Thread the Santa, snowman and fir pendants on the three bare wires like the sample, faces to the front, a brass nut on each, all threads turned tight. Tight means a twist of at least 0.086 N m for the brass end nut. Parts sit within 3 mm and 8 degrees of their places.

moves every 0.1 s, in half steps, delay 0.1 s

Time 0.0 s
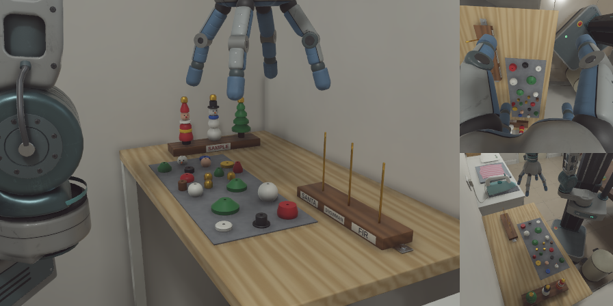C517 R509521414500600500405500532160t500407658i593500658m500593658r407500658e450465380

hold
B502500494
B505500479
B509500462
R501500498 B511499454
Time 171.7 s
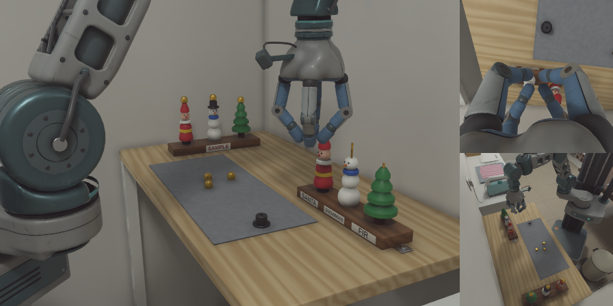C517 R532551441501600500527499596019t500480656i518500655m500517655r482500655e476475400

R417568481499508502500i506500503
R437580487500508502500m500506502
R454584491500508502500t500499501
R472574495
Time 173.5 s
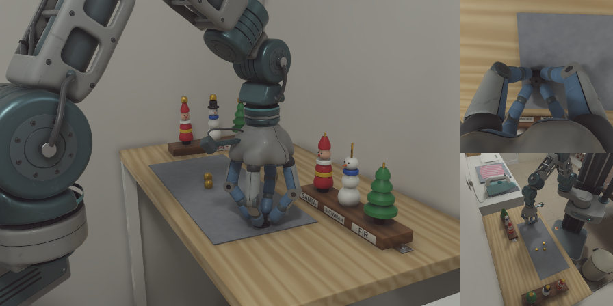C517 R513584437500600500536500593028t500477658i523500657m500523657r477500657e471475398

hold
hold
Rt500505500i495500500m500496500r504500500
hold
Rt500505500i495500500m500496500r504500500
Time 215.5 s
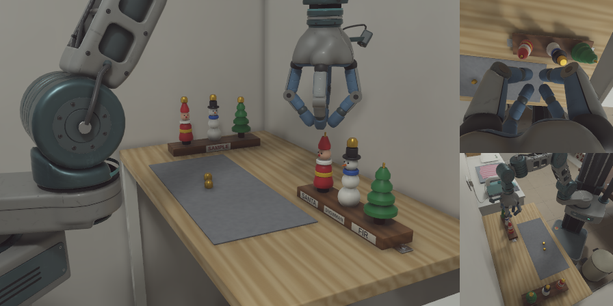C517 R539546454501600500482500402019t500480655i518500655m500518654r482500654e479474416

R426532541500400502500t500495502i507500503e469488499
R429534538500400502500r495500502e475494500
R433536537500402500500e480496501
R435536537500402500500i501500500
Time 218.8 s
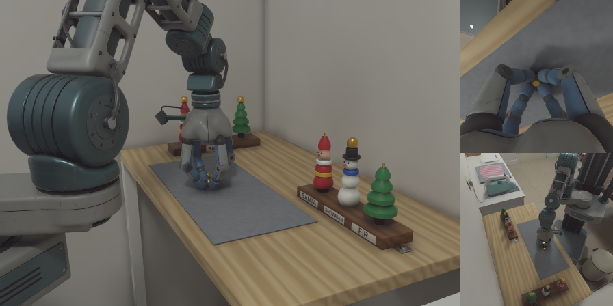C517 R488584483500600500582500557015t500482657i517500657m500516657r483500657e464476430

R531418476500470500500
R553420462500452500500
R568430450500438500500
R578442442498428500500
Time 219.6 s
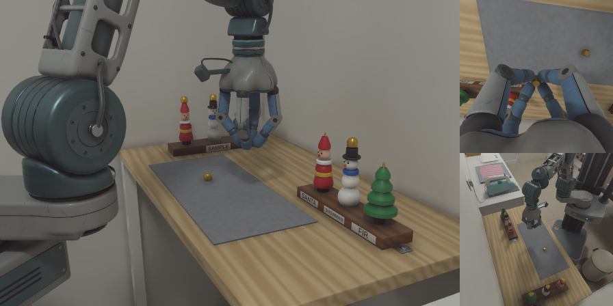C517 R511557465499600500520500598015t500483657i517500657m500516657r483500657e467471412

R589474435500412498500
R591478434500412500500e541520475
R591480434498414499500e545524481
R591486432500418498500e547524482
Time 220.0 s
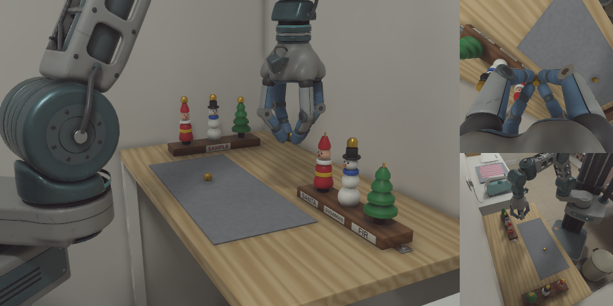C517 R530551451500600501458499591015t500483657i517500657m500516657r483500657e475474407

R589490435500422498500e550528484
R589494435500430498500
R582498441500438498500
R568506450500452500500
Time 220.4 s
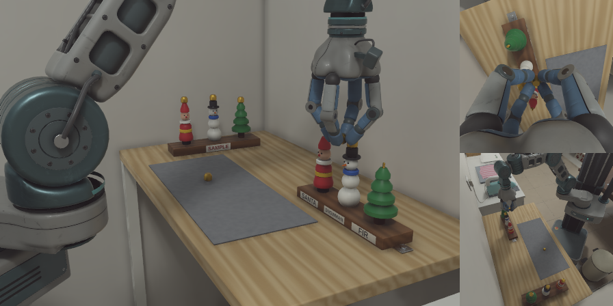C517 R549549437500600500416500554015t500483657i517500657m500516657r483500657e485480403

R554512462500466500500
R537516474500480498500
R521516487
R507510496500498498500
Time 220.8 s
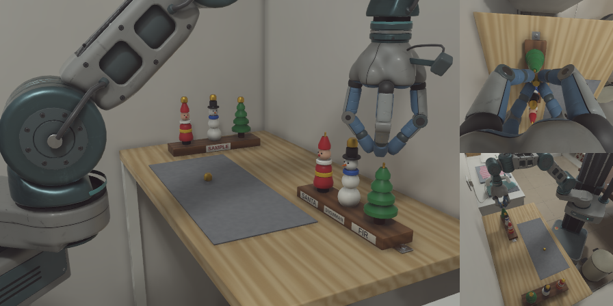C517 R560551428499600500405499531015t500483657i517500657m500516657r483500657e494486401

R502504500
hold
hold
hold
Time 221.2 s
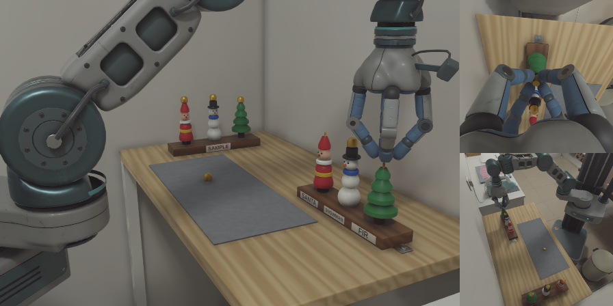C517 R562552427500600500404500529015t500483657i517500657m500516657r483500657e494487401

R498502499
R498506499
R498510499
R500512500
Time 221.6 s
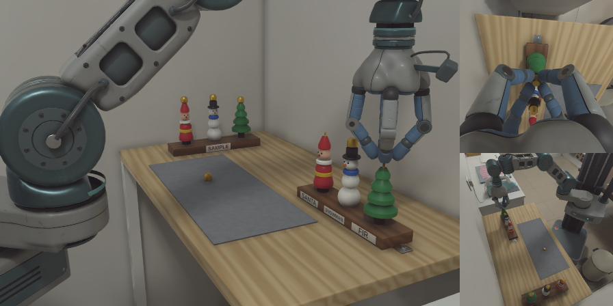C517 R561553427500600500404500529015t500483657i517500657m500516657r483500657e494486401

R500514500
R500512500500508500500
R500508500500544500500
R500502500500586500500
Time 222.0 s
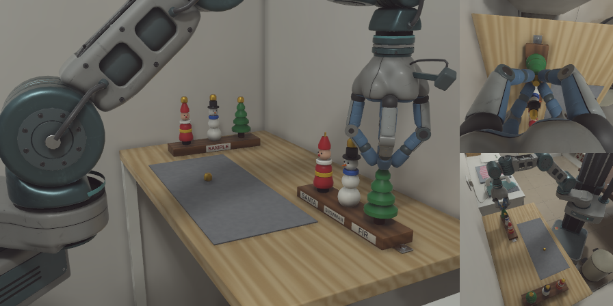C517 R561556427500600500405500531015t500483657i517500657m500516657r483500657e494487401

R500502500500608500500
R500502500500612500500
R500502500500610500500e500500502
R500502500500610500500
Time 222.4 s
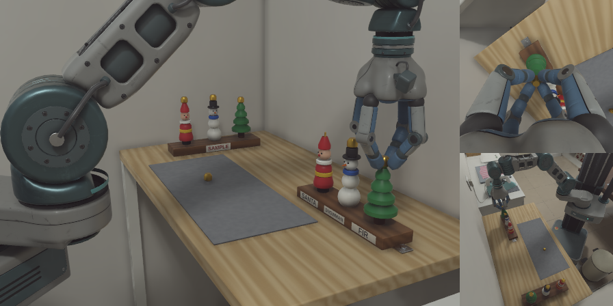C517 R561556427500600500447500585015t500483657i517500657m500516657r483500657e494485402

R500502498500612500500
R500502500500612500500
R500502500500612500500
R500502500500612500500
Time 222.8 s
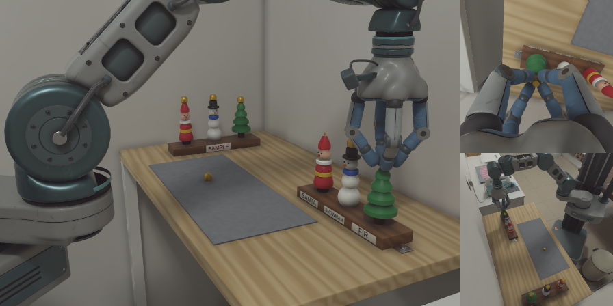C517 R562556427500600500524500597015t500483657i517500657m500516657r483500657e493484403

R500502500500610500500
R500502498502610500500
R498502500502612500500
R498502500500612502500
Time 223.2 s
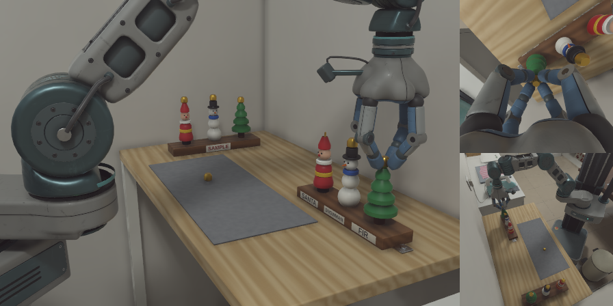C517 R562556427501600500587500550015t500483657i517500657m500516657r483500657e493483405

R500502500500610502500e501502506
R500502500500610500500
R498502500500612500500
R498502500500612500500
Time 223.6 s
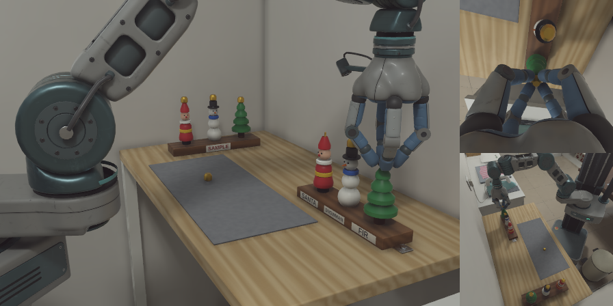C517 R562556427500600500596500472015t500483657i517500657m500517657r483500657e493482407

R500502500500610500500
R500502500500610500500i493499497r507499496
R500502500500612500500i493499497m500494497r507499496
R500502500500612500500i493499497r507499497e499498506
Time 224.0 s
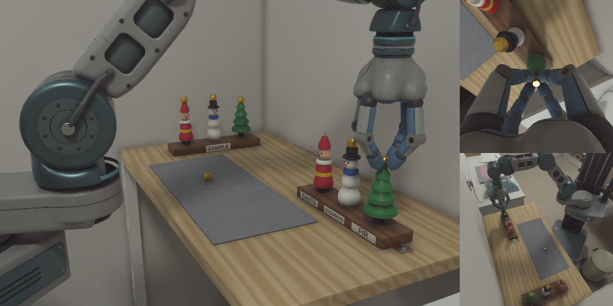C517 R562556427500600500546500411015t500483657i517500657m500516657r483500657e492482410

R500502500500612500500
R500502500500612500500
R500502502500612500500
R500502500500604500500t500503499i495499498m500495498r506499498
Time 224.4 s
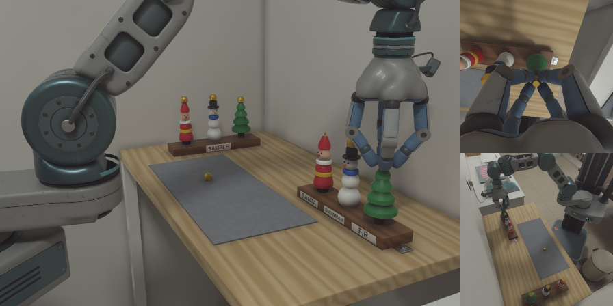C517 R561556427500600500477500403015t500483657i517500657m500516657r483500657e492481412

R500502500500566500500t500501499i498500499m500498499r502500499
Rt500499500i501500500m500501500r499500500
Rt500497500i503500500m500503500r497500500
Rt500496500i504500500m500504500r496500500
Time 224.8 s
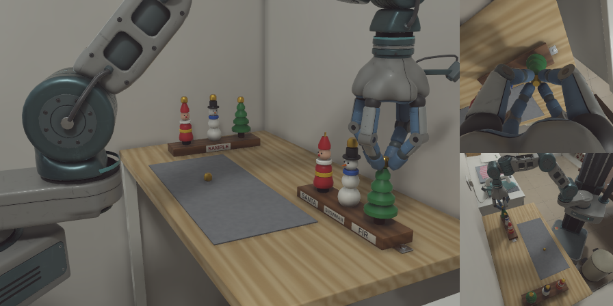C517 R561556427500600500426500433016t500482657i518500657m500517657r482500657e491481413

hold
Rm500503500r497500500
Ri502500500
Rm500502500
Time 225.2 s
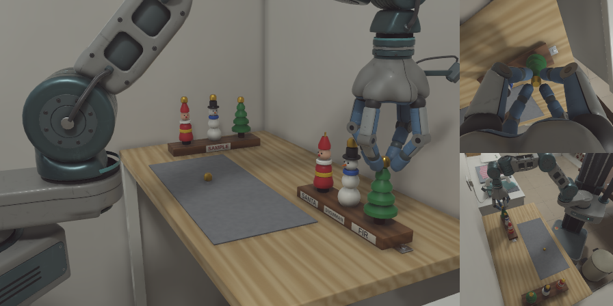C517 R561556427500600500426500433024t500478657i521500657m500521657r479500657e491481413

Rt500499500r499500500
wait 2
R500502500
R500504500500494500500
R500504500500456500500
R500500500500416500500
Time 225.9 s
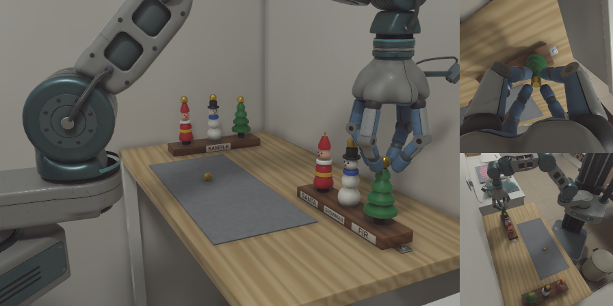C517 R561557427500600500427500432027t500477657i523500657m500523657r477500657e491481413

R500500500500396500500
R500500500500392500500e504500483
R500500500500392500500
R500500498500392500500
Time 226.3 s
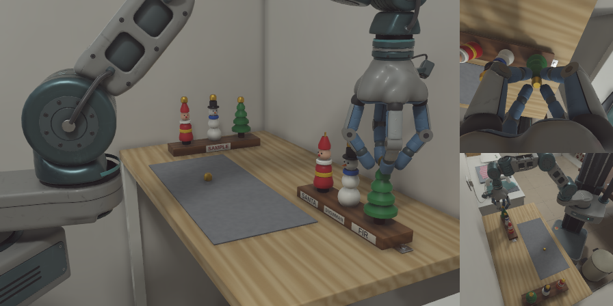C517 R561557427500600500496500400027t500477657i523500657m500523657r477500657e492481411

R499500502500390500500
R500500502500390500500
R502500500500390500500
R500500500500392500500
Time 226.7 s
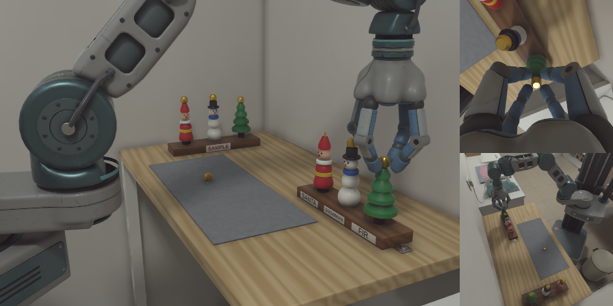C517 R562557427500600500569500427027t500477657i523500657m500523657r477500657e492482409

R498500500500392500500
R500498500500392500500e504508484
R500500500500390500500
R500500498500390500500
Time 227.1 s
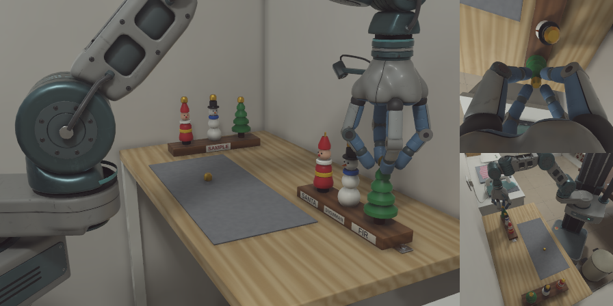C517 R562557427501600500600499498027t500477657i523500657m500523657r477500657e493482407

R498500500500392500500
R500500500498392500500
R502500500498392500500
R500500500500392500500
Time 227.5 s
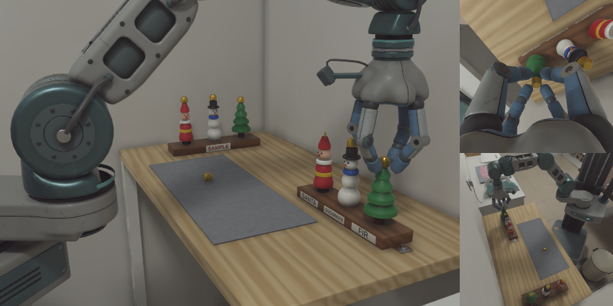C517 R561557427500600500572500570027t500477657i523500657m500523657r477500657e493483405

R498500500500390500500
R500498500500390500500e503508489
R500500502500392500500
R500500498500392500500
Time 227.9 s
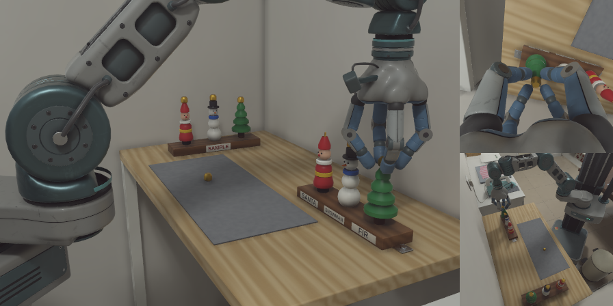C517 R562557427500600500500500600027t500477657i523500657m500523657r477500657e493484403

R500500500500392500500
R500500500500390500500
R500500500500390500500
R500498500500392500500
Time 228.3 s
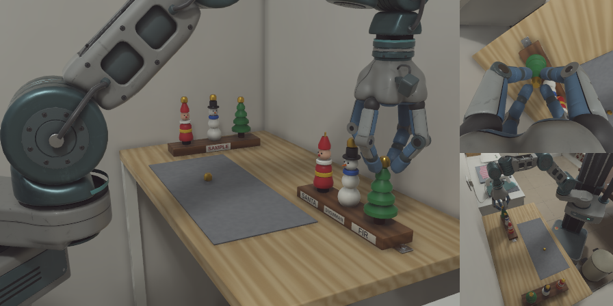C517 R562557427500600500429500570027t500477657i523500657m500523657r477500657e494486402

R499500502500392500500e502512493
R500500500500398498500
R500500498500434498500
hold
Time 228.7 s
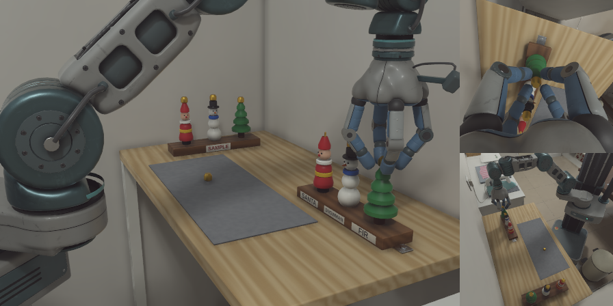C517 R561557427500600500400500504027t500477657i523500657m500523657r477500657e494488401

hold
Rt500504500i496500500m500496500r505500500
hold
Ri496500500m500496500r505500500
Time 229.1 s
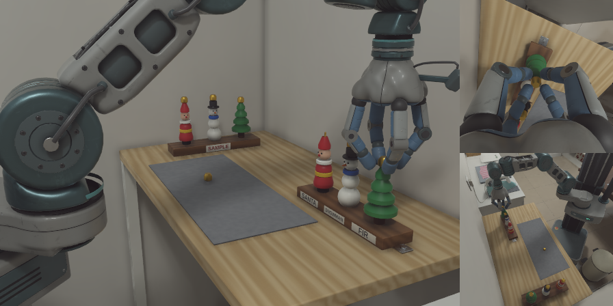C517 R561557427500600500400500500023t500479657i521500657m500521657r479500657e494488400

Rt500504500i496500500m500496500r505500500
Ri496500500m500496500r505500500
Rt500502500i496500500m500496500r500500499
R500500500i498500499m500498499r503500498
Rt500504498i493500497m500494497r508500496
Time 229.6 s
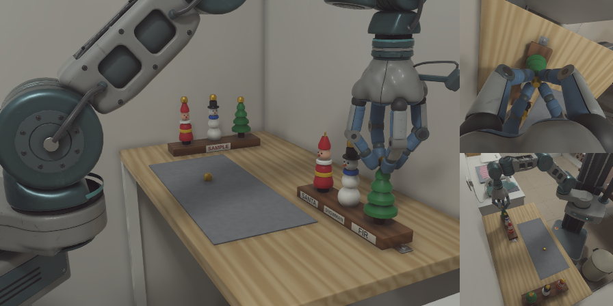C517 R561557427500600500400500500016t500482658i518500658m500517658r482500658e494488400

Rt500505497i492500495m500492495r511500495
hold
Rr509500496
Rm500493497
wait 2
R500498500500544500500
